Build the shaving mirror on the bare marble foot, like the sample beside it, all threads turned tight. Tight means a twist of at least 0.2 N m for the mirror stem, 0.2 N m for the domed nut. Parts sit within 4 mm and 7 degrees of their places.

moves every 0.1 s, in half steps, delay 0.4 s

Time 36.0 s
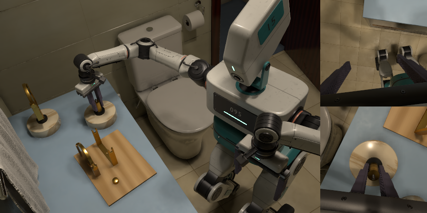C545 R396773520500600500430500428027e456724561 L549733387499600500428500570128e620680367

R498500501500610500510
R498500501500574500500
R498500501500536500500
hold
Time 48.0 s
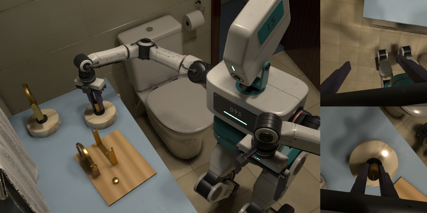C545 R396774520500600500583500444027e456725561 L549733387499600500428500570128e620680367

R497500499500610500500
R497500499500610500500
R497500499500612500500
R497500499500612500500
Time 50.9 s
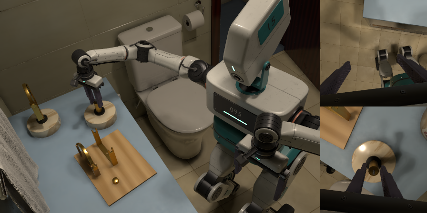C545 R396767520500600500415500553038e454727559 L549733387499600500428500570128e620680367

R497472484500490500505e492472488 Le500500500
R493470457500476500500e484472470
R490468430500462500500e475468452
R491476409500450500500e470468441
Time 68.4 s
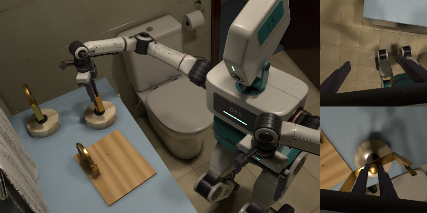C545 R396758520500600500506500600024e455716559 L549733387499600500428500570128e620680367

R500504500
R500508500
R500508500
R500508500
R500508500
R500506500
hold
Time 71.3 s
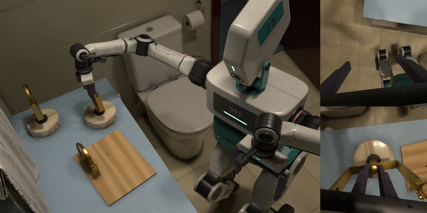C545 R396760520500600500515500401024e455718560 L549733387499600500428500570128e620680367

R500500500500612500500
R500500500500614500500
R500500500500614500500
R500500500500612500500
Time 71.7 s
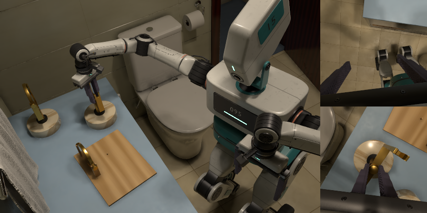C545 R396760520500600500427500432025e455718560 L549733387499600500428500570128e620680366

R500500500500606500511e500492500 Le501500502
R500500500500572500500
R500500500500536500500
hold
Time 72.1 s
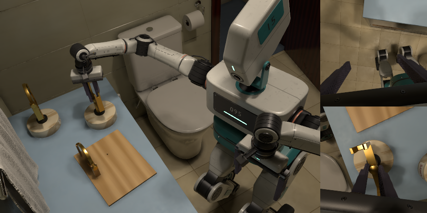C545 R396761520500600500400500500025e455718560 L549733387499600500428500570128e620680366

hold
hold
hold
hold
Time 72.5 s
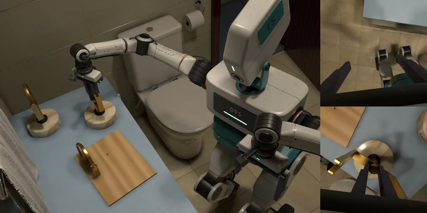C545 R396761520500600500416500554036e455717560 L549733387499600500428500570128e621680367

R500500500500452500500
R500500500500402500500
R500500500500384500500
R500500500500384500500
R500500500500384500500
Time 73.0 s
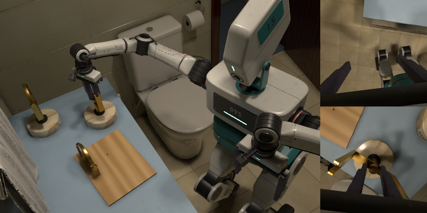C545 R396761520500600500413500550036e455717560 L549733387499600500428500570128e621680367

R498500501500384500500
R499500503500384500500
R500500500500382500500
R502500499500382500500
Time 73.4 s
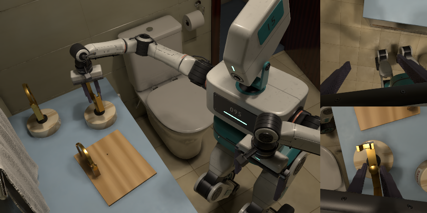C545 R396761520500600500406500466036e455718560 L549733387499600500428500570128e621680367

R500500500500384500500e503496501
R500500500500384500500
R500500500500384500500
R500500500500384500500
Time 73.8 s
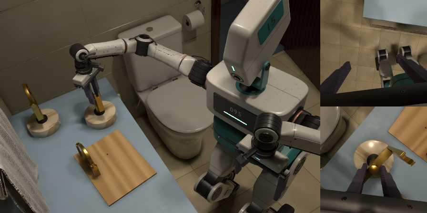C545 R396760520500600500479500402036e455718559 L549733387499600500428500570128e621680367

R500500500500382500500
R500500500500382500500
R500500500500384500500
R500500500500384500500
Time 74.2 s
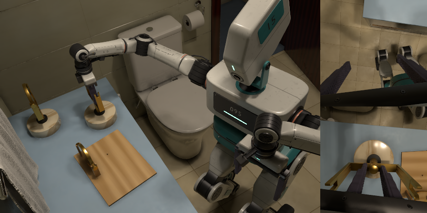C545 R396760520500600500562500422036e455718559 L549733387499600500428500570128e621679367

R500500500500384500500
R500500500500384500500e503494501 Le501500502
R500500500500384500500
R498498501500384500500
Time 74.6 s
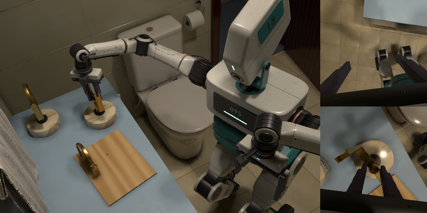C545 R396760520500600500599500488036e455718559 L549733387499600500428500570128e621679367

R500502500500384500500
R500500500500382500500
R500500500500390500464
R500500500502426499500
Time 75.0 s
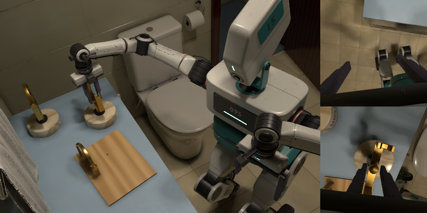C545 R396760520500600500564500577036e455718560 L550733387499600500428500570128e621679367

R500500500502466499500
R500498500500488500500
hold
R500500500
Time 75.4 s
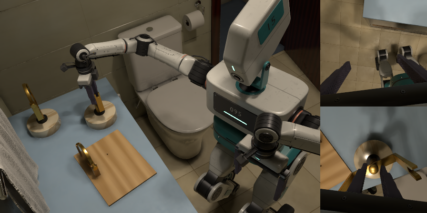C545 R396761520500600500494500600036e455718560 L549733387499600500428500570128e621679367

hold
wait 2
R500500500500546500500
R500500500500592500500
R500500500500606500500
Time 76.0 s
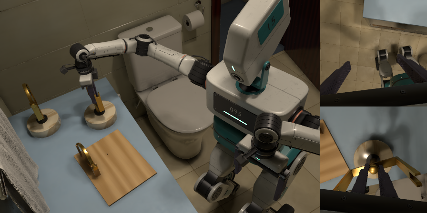C545 R396761520500600500488500599025e455718559 L549733387499600500428500570128e621679367

R500500500500608500500
R500500500500608500500
R500500500500608500500
R500500500500608500500
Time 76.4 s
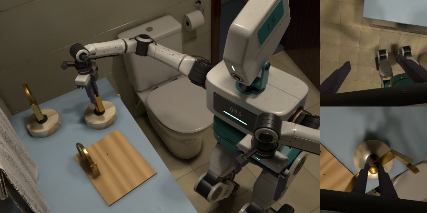C545 R396761520500600500541500591025e455718559 L549733387499600500428500570128e621679367

R500500500500608500500
R499500498500608500500
R499500498500608500500
R499500498500606500500
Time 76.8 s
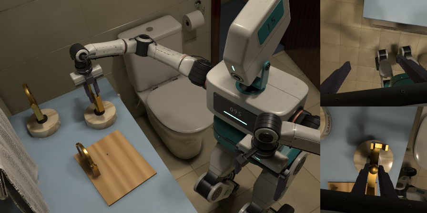C545 R396761520500600500595500531025e455718559 L549733387499600500428500570128e621679367

R497500499501606502500
R497500499500608500500e503494501
R497500499500608500500
R497500499501608502500
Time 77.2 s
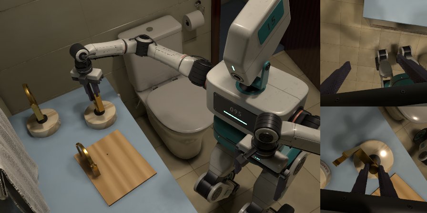C545 R396761520500600500588500452025e455719559 L549733387499600500428500570128e621679367

R497500499501608502500
R497500499501608502500
R498500501501608502500
R498500501500608500500
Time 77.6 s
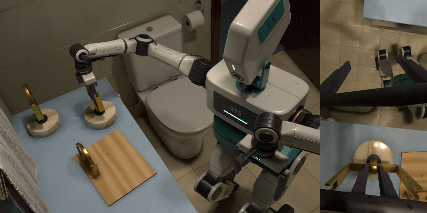C545 R396761520501600500525500403025e455718559 L550733387499600500428500570128e621679367

R498500501500608500500
R498500501503608501500
R498500501502608499500
R498500501500608500500
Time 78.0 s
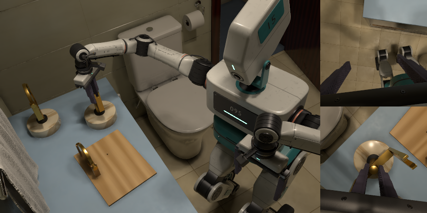C545 R396761520500600500455500411025e455718559 L549733387499600500428500570128e621679367

R498500501500608500500
R498500501500608500500
R498500501500602500511
R498500501500568500500
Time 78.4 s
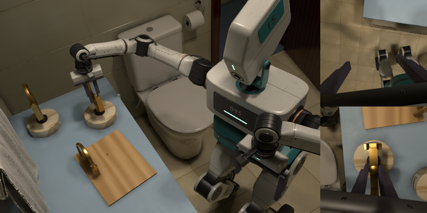C545 R396761520500600500404500473025e455719559 L549733387499600500428500570128e621679367

R498500501500532500500e502492499 Le501500502
R498500501500512500500
R500498500
hold
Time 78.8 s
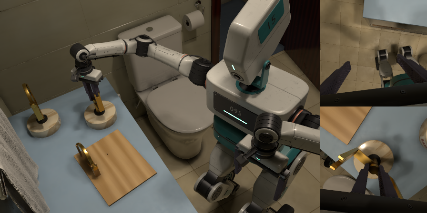C545 R396761520500600500413500550025e455719559 L549733387499600500428500570128e621679367

hold
hold
hold
R500500500500450500500
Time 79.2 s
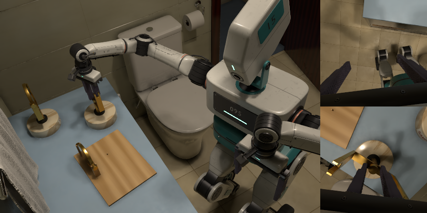C545 R396761520500600500416500554036e455718560 L549733387499600500428500570128e621679367

R500500500500402500500
R501500502500386500500
R500500500500384500500
R500500500500382500500
R500500500500382500500
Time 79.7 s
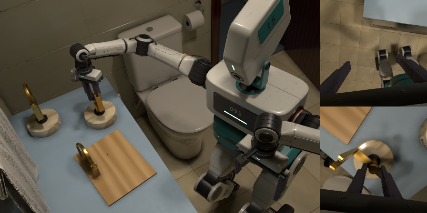C545 R396761520500600500405500531036e455718560 L549733387499600500428500570128e621679367

R500500500501384502500
R500500500501384502500
R500500500500384500500
R500500500500384500500
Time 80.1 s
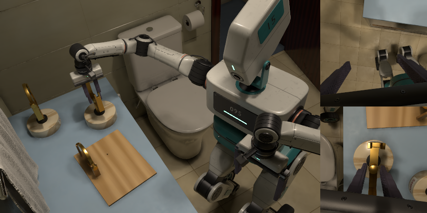C545 R396761520501600500416500446036e455718559 L549733387499600500428500570128e621679367

R500500500500384500500
R500500500500382500500
R500500500500382500500e503494501 Le501500502
R500500500500384500500
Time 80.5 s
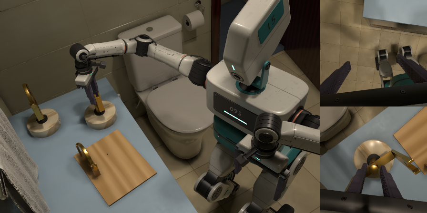C545 R396761520500600500500500400036e455719559 L549733387499600500428500570128e621679367

R500498500500380500500
R500500500500382500500
R500500500500384500500
R500500500500384500500
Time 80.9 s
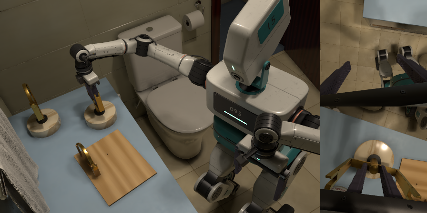C545 R396761520500600500569500428036e455718559 L549733387499600500428500570128e621679367

R500500500500384500500
R500500500502384499500
R500500500502384499500
R500500500500382500500
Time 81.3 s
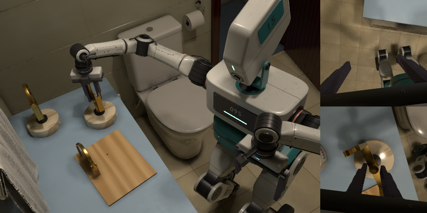C545 R396761520500600500600500510036e455718560 L549733387499600500428500570128e621679367

R500500500500382500500
R500500500500390500464
R500500500500426500500
R500500500500466500500
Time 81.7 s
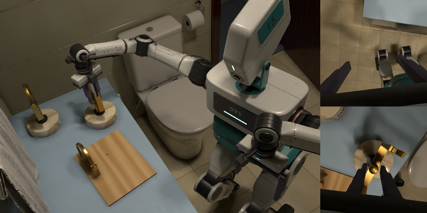C545 R396761520500600500545500589036e455719559 L549733387499600500428500570128e621679367

hold
R500500500500498500500
R500500500
hold
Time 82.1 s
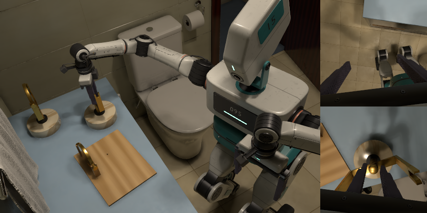C545 R396761520500600500490500599032e455719559 L549733387499600500428500570128e621679367

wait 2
R500500500500550500500
R500500500500598500500
R500500500500614500500
R500500500500616500500
R500500500500616500500
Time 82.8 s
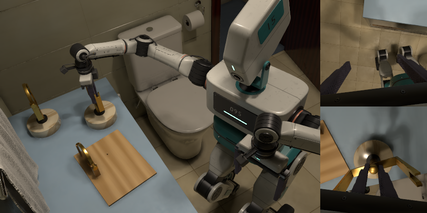C545 R396761520500600500489500599025e455719559 L549733387499600500428500570128e621679367

R500500500500616500500
R500500500500618500500
R499500498500618500500
R499500498500616500500
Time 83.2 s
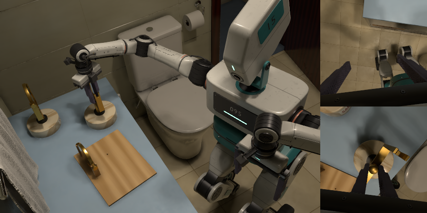C545 R396761520500600500572500569025e455719559 L549733387499600500428500570128e621679367

R499500498500616500500
R499500498500616500500
R499500498500616500500
R497500499498618501500
